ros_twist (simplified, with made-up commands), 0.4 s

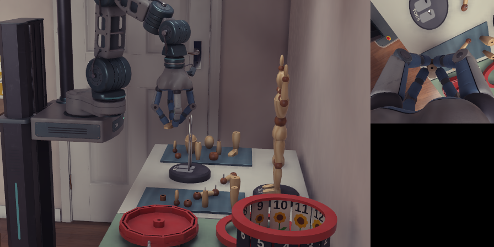R 414 -284 213, 0 0 -100, 30 -95 0, 21, tips 0 -17 154, 15 0 153, 0 23 156, -24 0 157. Base. Camera 620 -1902 631, -10 96 -25, 99 11 1

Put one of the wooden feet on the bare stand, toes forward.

twist: {linear: {x: 0.023, y: 0.052, z: 0.041}, angular: {x: 0.00, y: 0.01, z: -0.71}}
gripper: {position: 0.006}
thumb: {thumb_x: 0.000, thumb_y: 0.000, thumb_z: 0.000}
index: {index_x: 0.000, index_y: 0.000, index_z: 0.000}
middle: {middle_x: 0.000, middle_y: 0.000, middle_z: 0.000}
ring: {ring_x: 0.000, ring_y: 0.000, ring_z: 0.000}
cmd_vel: {linear: {x: 0.000, y: 0.000}, angular: {z: 0.000}}
